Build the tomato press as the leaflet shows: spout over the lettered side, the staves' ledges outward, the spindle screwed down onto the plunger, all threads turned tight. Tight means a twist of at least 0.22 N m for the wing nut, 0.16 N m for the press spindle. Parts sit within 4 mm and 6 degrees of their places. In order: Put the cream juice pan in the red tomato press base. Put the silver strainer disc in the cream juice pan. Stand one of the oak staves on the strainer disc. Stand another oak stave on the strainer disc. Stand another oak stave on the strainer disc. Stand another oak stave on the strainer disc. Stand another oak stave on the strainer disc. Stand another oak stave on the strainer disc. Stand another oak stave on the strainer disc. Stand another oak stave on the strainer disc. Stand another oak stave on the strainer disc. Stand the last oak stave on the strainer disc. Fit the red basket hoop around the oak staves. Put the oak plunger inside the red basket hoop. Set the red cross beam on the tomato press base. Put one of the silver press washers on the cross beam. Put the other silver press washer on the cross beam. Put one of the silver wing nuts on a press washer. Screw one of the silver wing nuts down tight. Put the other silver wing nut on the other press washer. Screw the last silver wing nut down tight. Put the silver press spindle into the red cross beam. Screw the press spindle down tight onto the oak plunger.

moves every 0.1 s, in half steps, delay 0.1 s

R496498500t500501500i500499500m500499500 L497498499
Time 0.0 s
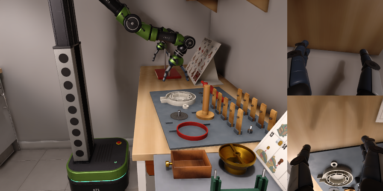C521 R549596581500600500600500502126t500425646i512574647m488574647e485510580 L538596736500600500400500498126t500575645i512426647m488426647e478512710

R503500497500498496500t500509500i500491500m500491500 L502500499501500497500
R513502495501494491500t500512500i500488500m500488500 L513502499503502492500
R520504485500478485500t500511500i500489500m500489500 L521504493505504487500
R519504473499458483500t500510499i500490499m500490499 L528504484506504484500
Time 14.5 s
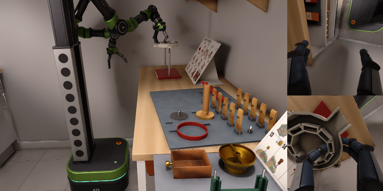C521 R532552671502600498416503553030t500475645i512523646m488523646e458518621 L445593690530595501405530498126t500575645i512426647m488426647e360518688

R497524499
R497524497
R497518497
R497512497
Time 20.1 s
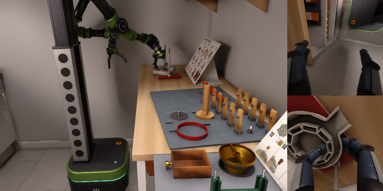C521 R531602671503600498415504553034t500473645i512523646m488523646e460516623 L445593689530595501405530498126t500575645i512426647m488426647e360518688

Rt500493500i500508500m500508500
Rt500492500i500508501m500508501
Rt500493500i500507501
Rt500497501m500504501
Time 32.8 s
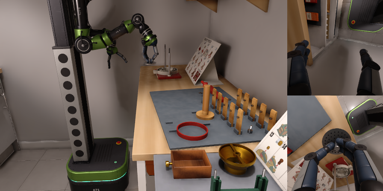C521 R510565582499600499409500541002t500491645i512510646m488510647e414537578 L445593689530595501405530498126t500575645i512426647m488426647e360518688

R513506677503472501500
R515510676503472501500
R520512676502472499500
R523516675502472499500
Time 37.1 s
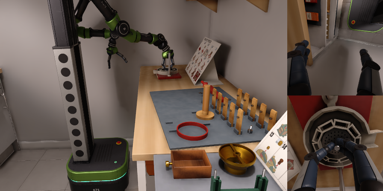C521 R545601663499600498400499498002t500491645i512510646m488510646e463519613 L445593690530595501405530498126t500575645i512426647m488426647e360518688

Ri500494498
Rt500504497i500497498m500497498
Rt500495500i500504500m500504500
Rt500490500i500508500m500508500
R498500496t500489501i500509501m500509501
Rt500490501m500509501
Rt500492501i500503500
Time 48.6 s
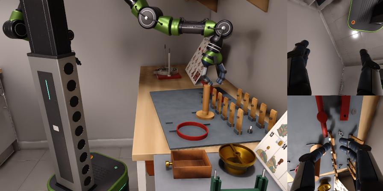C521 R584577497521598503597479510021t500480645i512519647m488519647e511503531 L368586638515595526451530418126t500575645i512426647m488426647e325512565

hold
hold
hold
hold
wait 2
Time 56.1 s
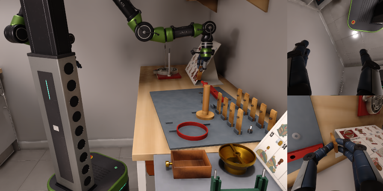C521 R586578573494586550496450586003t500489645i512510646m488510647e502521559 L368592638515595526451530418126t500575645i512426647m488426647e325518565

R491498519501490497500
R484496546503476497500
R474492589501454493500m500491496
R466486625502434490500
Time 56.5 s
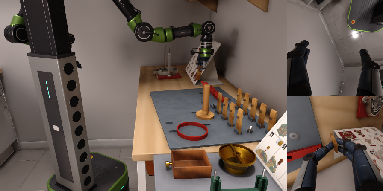C521 R585578577491586550489449585003t500489645i512510646m488510647e501522561 L368592638515595526451530418126t500575645i512426647m488426647e325518565

R455486651504420488500
R450484664503414486500
R447486669503412486500
R448484671505412485500
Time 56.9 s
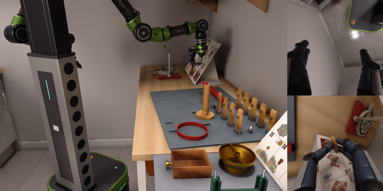C521 R577576603475587543448451570003t500489645i512510646m488509646e498523572 L368593638515595526451530418126t500575645i512426647m488426647e325518565

R447484669505412485500
R447484669505412485500 L497500499
R447484669505412485500
R448488665505416487500
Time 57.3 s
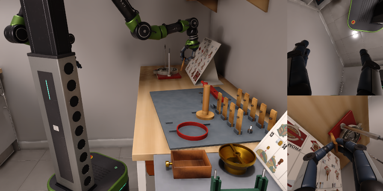C521 R570574628464589530419455537003t500489645i512510646m488509646e497521581 L368593638515595526451530418126t500575645i512426647m488426647e324518565

R454498649504430490500
R462508627503446492500
R475516586502468495500
R485518552503484497500
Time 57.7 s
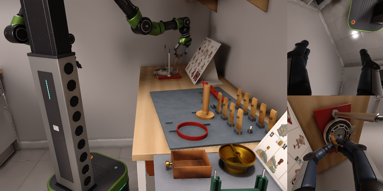C521 R561574657460591513408460494003t500489645i512510646m488509646e499513597 L368593638515595526451530418126t500575645i512426647m488426647e324518565

R492514523
hold
hold
hold
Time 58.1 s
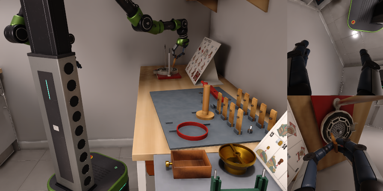C521 R560576662460591512408461490003t500489645i512510646m488509646e499512599 L368593638515595526451530418126t500575645i512426647m488426647e324518565

hold
hold
hold
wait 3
R499498498
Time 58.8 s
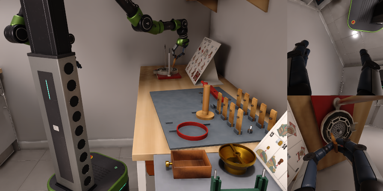C521 R560577662460591512408461490003t500489645i512510646m488509646e499512599 L368593638515595526451530418126t500575645i512426647m488426647e324518565

hold
R499498498
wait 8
R499504498498498496500
R502510499496498495500
R502512499
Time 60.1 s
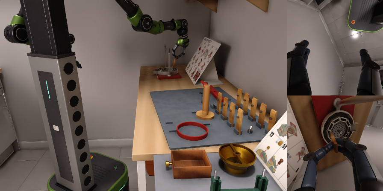C521 R561577661461592511408462490003t500489645i512510646m488509646e499512599 L368593638515595526451530418126t500575645i512426647m488426647e324518565

hold
R500504500
R502502499
hold
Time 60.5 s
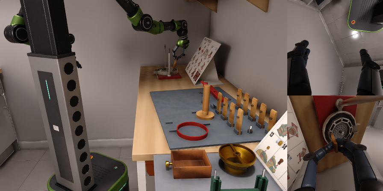C521 R561579662462592510408463490003t500489645i512510646m488509646e499511600 L368593638515595526451530418126t500575645i512426647m488426647e324518565

R501502497
R500500496
R500500494
R498500494
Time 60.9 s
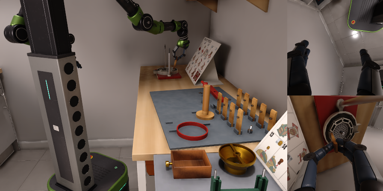C521 R562579661462592510408463490003t500489645i512510646m488509646e500511600 L368593638515595526451530418126t500575645i512426647m488426647e324518565

R495500493
R490502498497498499500
R487504499495498498500
R486502502
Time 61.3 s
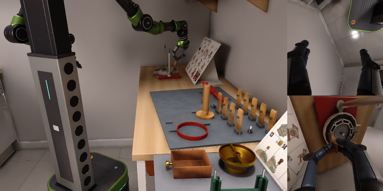C521 R561580661463592509407463490003t500489645i512510646m488509646e499511600 L368593638515595526451530418126t500575645i512426647m488426647e324518565

hold
R496498500
hold
hold
R490502506491498499500
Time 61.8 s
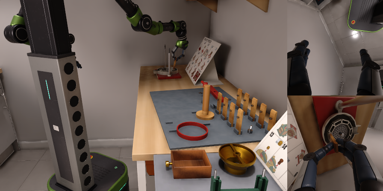C521 R560580661463593508407464490003t500489645i512510646m488509646e499512600 L368593638515595526451530418126t500575645i512426647m488426647e324518565

R482508514483496501500
R479512517480496500500t500509497i500491497m500492497
R482514514485498500500
R488514507491498499500
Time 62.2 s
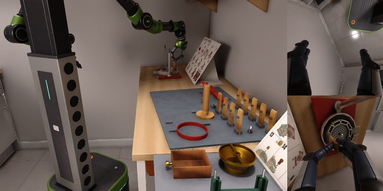C521 R558582663463593499408463492003t500490645i512510647m488510647e500507605 L368593638515595526451530418126t500575645i512426647m488426647e324518565

R493510503
Ri500490495m500490496
R497502497
R497500497
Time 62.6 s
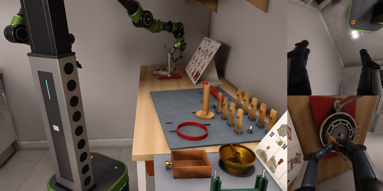C521 R557584664463593497407463492003t500490645i512511647m488510647e500506606 L368593638515595526451530418126t500575645i512426647m488426647e324518565

hold
hold
Rt500504499i500495498m500495498
Rt500499500i500499500m500499500
Rt500498500i500501500m500501500
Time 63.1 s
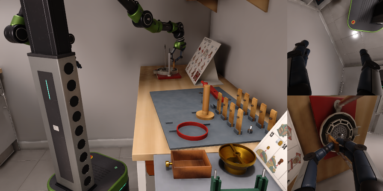C521 R557584664463593497407463492004t500490645i512511647m488511647e500506606 L368593638515595526451530418126t500575645i512426647m488426647e324518565

Rt500497500i500503500m500503500
Rt500496500i500504499m500504499
Rt500491501i500507499m500508499
Rt500489501m500506499
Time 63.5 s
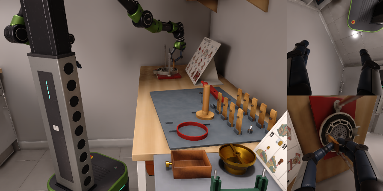C521 R557584664463593497408463492011t500488644i512516647m488515647e500506606 L368593638515595526451530418126t500575645i512426647m488426647e324518565

Rt500488502i500504500m500504500
Rt500489502i500501500
Rt500490502
R499498498500502500500t500490503
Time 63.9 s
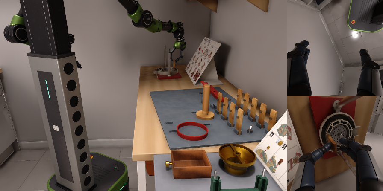C521 R557583664463593497407463492023t500479645i512519647m488519647e500506606 L368593638515595526451530418126t500575645i512426647m488426647e324518565

R501486497t500496502
R504468490504510500500t500504500
R506456474509522501500t500506499
R508456451514542503500
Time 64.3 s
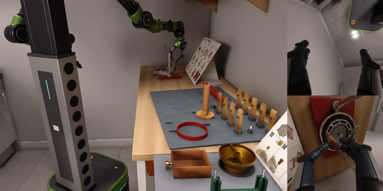C521 R558580663463593500407463496024t500478646i512519647m488519647e499509604 L368593638515595526451530418126t500575645i512426647m488426647e324518565

R514464429522564506500
R518474412529580507500
R521480400532590508500
R520482398534594508500
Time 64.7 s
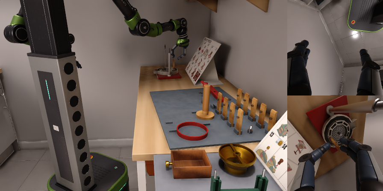C521 R561575650467589530414458529022t500479645i512519647m488519647e493520589 L368593638515595526451530418126t500575645i512426647m488426647e324518565

R519482396534594508500
R518484397534594508500
R518484399532594508500
R517484400532596508500
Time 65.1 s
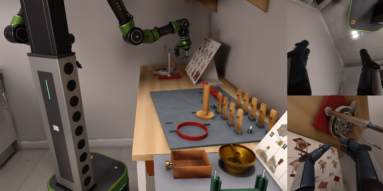C521 R565572635486580558438447558022t500479645i512519647m488519647e486528577 L368593638515595526451530418126t500575645i512426647m488426647e325518565

R517484400534596508500
R514486399534594508500
R515488401534594508500
R515490401534594508500
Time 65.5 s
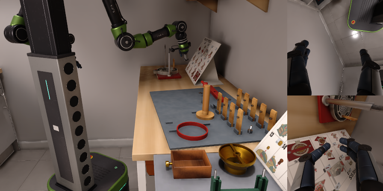C521 R569569616525566571484430570022t500479645i512519647m488519647e471535565 L368593638515595526451530418126t500575645i512426647m488426647e325518565

R515490401534596508500
R514490399534596509500
R514490399536594509500
R516492398536594509500
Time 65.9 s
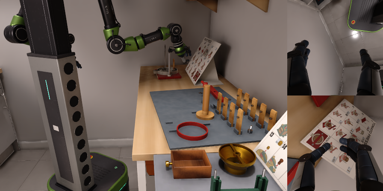C521 R572567598560554559524418551022t500479645i512519647m488519647e460537560 L368593638515595526451530418126t500575645i512426647m488426647e325518565

R516494398535594507500
R516496398536594509500
R514496399536594509500
R515498396536594509500
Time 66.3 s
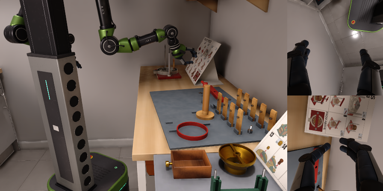C521 R576566580583548529547412512022t500479645i512519647m488519647e453537559 L368593638515595526451530418126t500575645i512426647m488426647e325518565

R515498396536594509500
R514500394538594508500
R513502392538594508500
R515502390540594507500
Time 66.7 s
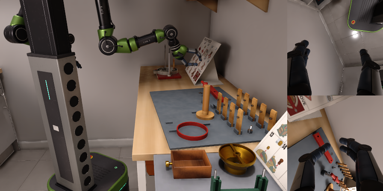C521 R579566561586550492545418465022t500479645i512519647m488519647e453537558 L368593638515595526451530418126t500575645i512426647m488426647e325518565

R516502389541594509500
R516502389542594508500
R514506388542592508500
R513506386542592506500
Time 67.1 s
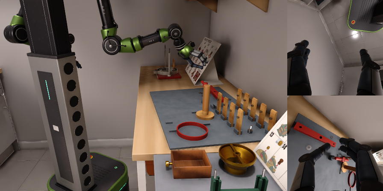C521 R581567543573559464522431432022t500479645i512519647m488519647e459537558 L368593638515595526451530418126t500575645i512426647m488426647e325518565

R514506384542592506500
R514506384544592506500
R513506382545590505500
R513508380547590504500
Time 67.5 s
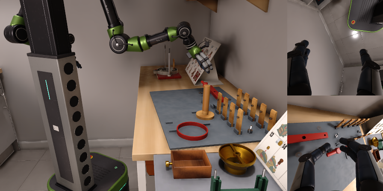C521 R583569520542575448476454415022t500479645i512519647m488519647e473534553 L368593638515595526451530418126t500575645i512426647m488426647e325518565

R512510378547590504500
R513510375549590503500
R512510374548588501500
R511510372550588501500
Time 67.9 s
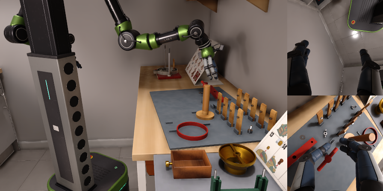C521 R585572499513590458433477429022t500479645i512519647m488519647e487528543 L368593638515595526451530418126t500575645i512426647m488426647e325518565

R509510372550586501500
R507510376549584499500
R506508380547580498500
R503506399540568496500
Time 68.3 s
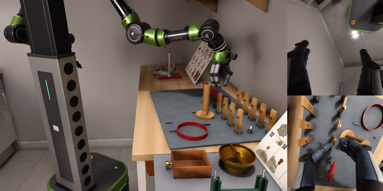C521 R587574480499598480408491462022t500479645i512519647m488519647e496520531 L368593638515595526451530418126t500575645i512426647m488426647e325518565

R501502424529550497500
R498502453518532497500
hold
hold
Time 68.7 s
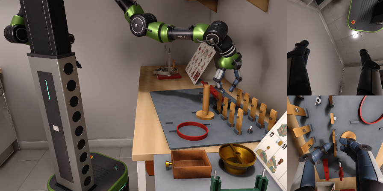C521 R587575467497600499401497490022t500479645i512519647m488519647e502510518 L368592637515595526451530418126t500575645i512426647m488426647e325518565

R498498501500500500500
hold
hold
hold
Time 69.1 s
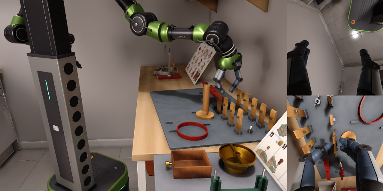C521 R587575467497600499401497490022t500479645i512519647m488519647e503509518 L368593638515595526451530418126t500575645i512426647m488426647e325518565

hold
hold
R500498504
hold
R500498504
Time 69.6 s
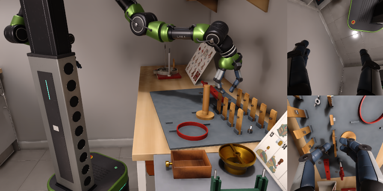C521 R587575467497600499401497490022t500479645i512519647m488519647e503509518 L368593638515595526451530418126t500575645i512426647m488426647e325518565

hold
hold
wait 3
R499508503
R499518503
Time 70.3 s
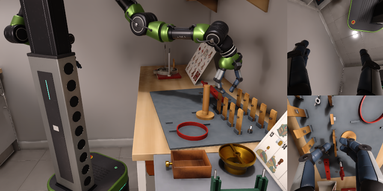C521 R587575468497600499401497490022t500479645i512519647m488519647e503509518 L368593638515595526451530418126t500575645i512426647m488426647e325518565

R501532502
R501542502
R501544502
R499540503
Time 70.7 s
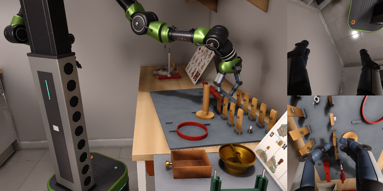C521 R588581468497600499401497490022t500479645i512519647m488519647e504507517 L368593638515595526451530418126t500575645i512426647m488426647e325518565

R499530503
R496520502500500500500
hold
hold
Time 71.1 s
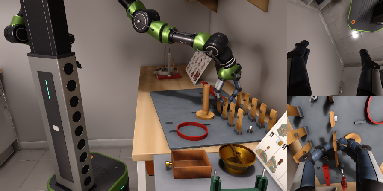C521 R588587468497600499401496490022t500479645i512519647m488519647e505506516 L368593638515595526451530418126t500575645i512426647m488426647e325518565

hold
Rt500504500i500496500m500496500
R499498503t500505500i500495500m500495500
Rt500505500i500495500m500495500
Rt500505500i500495500m500495500
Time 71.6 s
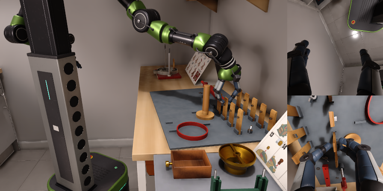C521 R588587468497600500401497490015t500483645i512516647m488516647e506506516 L368593638515595526451530418126t500575645i512426647m488426647e325518565

Rt500505500i500495500m500495500
Rt500505500i500495500m500495500
Rt500505500i500495500m500495500
Rt500501500i500497500m500497500
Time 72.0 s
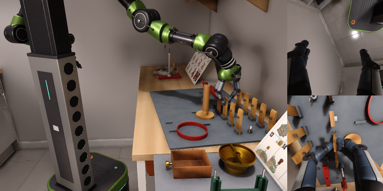C521 R588587468497600500401497490006t500488646i512511647m488511647e506506516 L368593638515595526451530418126t500575645i512426647m488426647e325518565

Rt500504498i500497498m500497498
Rt500508496i500494497m500494497
R498498501t500512494i500492496m500492496
R498488501t500510495
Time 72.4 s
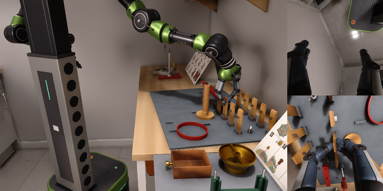C521 R588587468497600500401496490004t500489645i512510646m488510647e506506516 L368593638515595526451530418126t500575645i512426647m488426647e325518565

R499478503t500510496m500492497
R504462516500496500500
R515448535498488501500
R529444570496476502500
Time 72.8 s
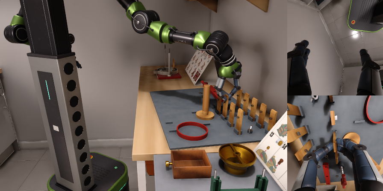C521 R589582470497600499401497487003t500489645i512510646m488510646e505508518 L368592638515595526451530418126t500575645i512426647m488426647e325518565

R540446607494462502500
R547450639493452505500
R548452656492446506500
R545454663491444504500
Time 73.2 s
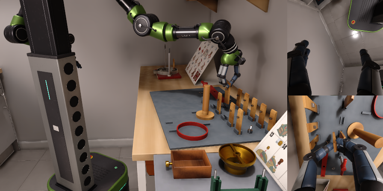C521 R595574487496600495406494467003t500490645i512510646m488510647e506511525 L368593638515595526451530418126t500575645i512426647m488426647e325518565

R538456668493442503500
R528458670493442503500
R522460671493440503500
R512464673492440501500
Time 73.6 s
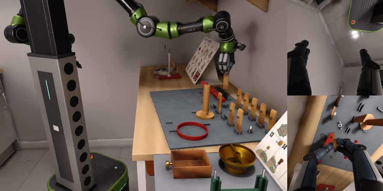C521 R603566519497599487426489434003t500490645i512510646m488510647e509514540 L368593638515595526451530418126t500575645i512426647m488426647e325518565

R505468673494440500500
R495470675494440500500
R488474674494438500500
R478480674494438500500
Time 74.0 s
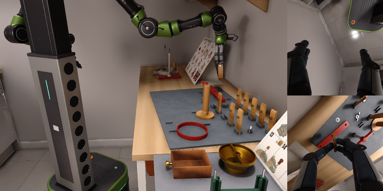C521 R603561549503598482454485412003t500490645i512510646m488510647e509516552 L368593638515595526451530418126t500575645i512426647m488426647e325518565

R470486673493438499500
R461490670495438498500
R451496668495436498500
R441500665496436500500
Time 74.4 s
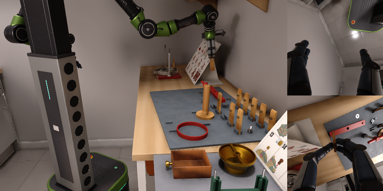C521 R599559575510597480485481403003t500490645i512510646m488510647e507518561 L368593638515595526451530418126t500575645i512426647m488426647e325518565

R436504663495436498500
R426510659495436498500
R417516654495436498500
R408520649497436499500
